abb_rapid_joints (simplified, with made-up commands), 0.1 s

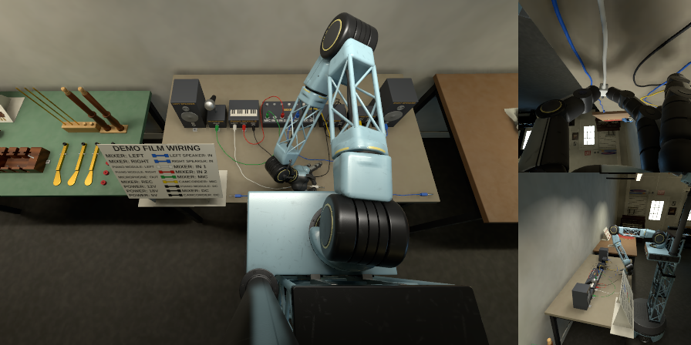R joints 6 83 23 133 72 -70 -47, 338 -52 59, 0 -65 -76, 99 -9 8, 7, tips 0 -19 175, 30 104 173, 0 12 177, -30 104 173. Torso joints 780. Base. Head 0 69. Camera -4 203 1106, 36 0 -93, 0 -100 0
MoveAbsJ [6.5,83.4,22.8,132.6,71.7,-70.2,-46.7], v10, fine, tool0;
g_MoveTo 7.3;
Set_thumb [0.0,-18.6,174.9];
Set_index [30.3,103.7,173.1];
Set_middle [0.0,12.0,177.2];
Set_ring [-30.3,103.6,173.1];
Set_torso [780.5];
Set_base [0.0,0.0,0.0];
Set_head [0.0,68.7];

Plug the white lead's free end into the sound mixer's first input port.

MoveAbsJ [8.6,82.3,25.4,131.7,76.4,-71.0,-42.4], v150, fine, tool0;
g_MoveTo 0.0;
Set_thumb [0.0,-1.1,167.9];
Set_index [30.3,106.5,171.4];
Set_middle [0.0,-13.5,164.7];
Set_ring [-30.3,106.5,171.4];
Set_head [0.0,68.6];
